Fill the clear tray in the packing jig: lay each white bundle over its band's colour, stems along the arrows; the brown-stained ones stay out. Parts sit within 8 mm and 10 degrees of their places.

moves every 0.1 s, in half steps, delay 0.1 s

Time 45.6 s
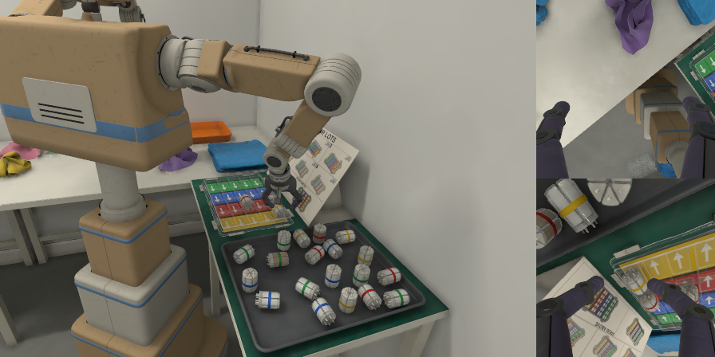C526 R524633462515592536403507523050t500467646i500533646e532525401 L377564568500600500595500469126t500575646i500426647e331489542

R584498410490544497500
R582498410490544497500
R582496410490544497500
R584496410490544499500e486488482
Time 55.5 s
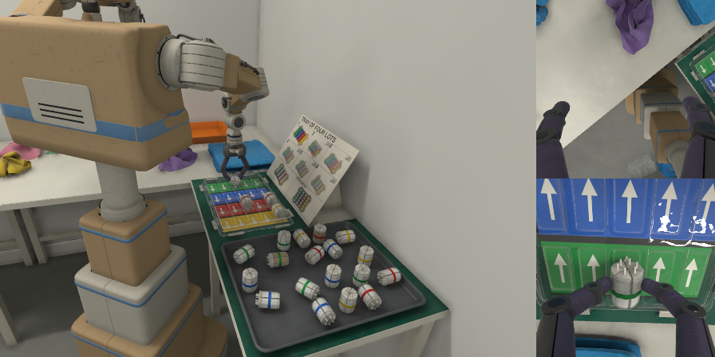C526 R473648541501600498407500464031t500477645i500524646e491547501 L377564568500600500595500469126t500575646i500426647e331489542

hold
Rt500508498i500487496
Rt500503499i500496499
R501498494t500499499i500501500
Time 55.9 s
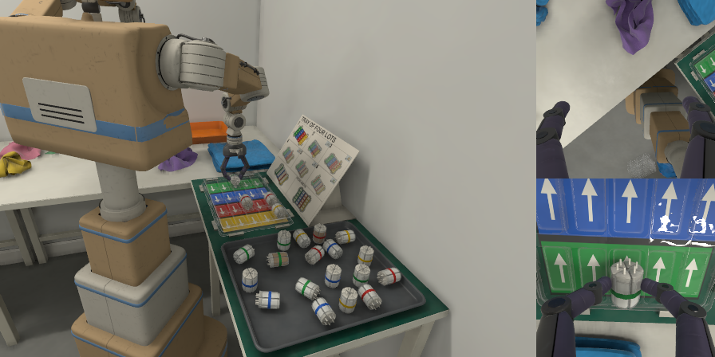C526 R473648541501600498407500464031t500477646i500524646e491547501 L377564568500600500595500469126t500575646i500426647e331489542

R501496494t500497499i500503500
R502492496t500495500i500505500
R500476498t500491501i500508501
R503458494t500493501i500506501
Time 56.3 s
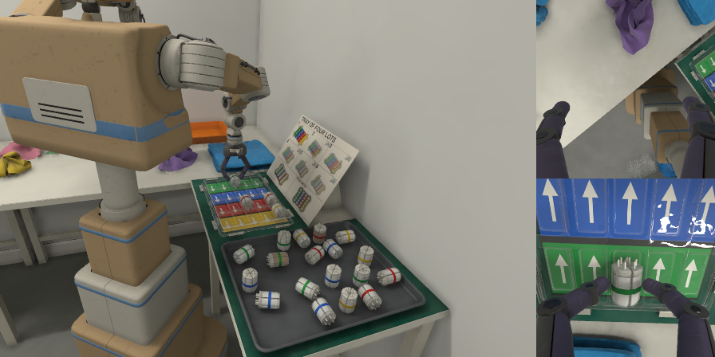C526 R473646541501600498407500464042t500471646i500530646e492546501 L377564568500600500595500469126t500575646i500426647e331489542

R523438473494496499500
R546430448489490495500e551448488
R568444426485486494500e560452479
R582470412481484492500e555460474
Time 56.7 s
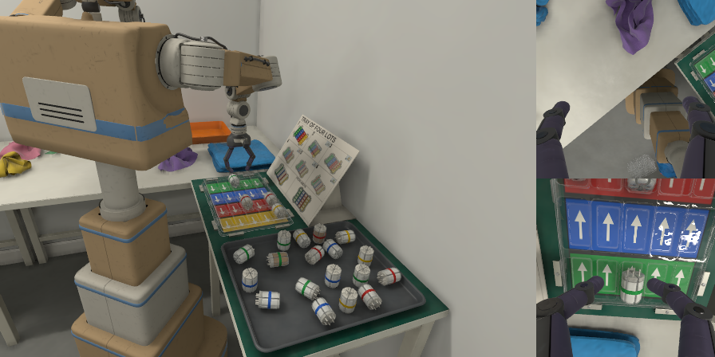C526 R482633531504600493409501458049t500467646i500533647e504536497 L377564568500600500595500469126t500575646i500426647e331489542

R590486403479482490500e549472474
R591494401479482488500e545480471
R588498405479482488500
R588498403481482488500
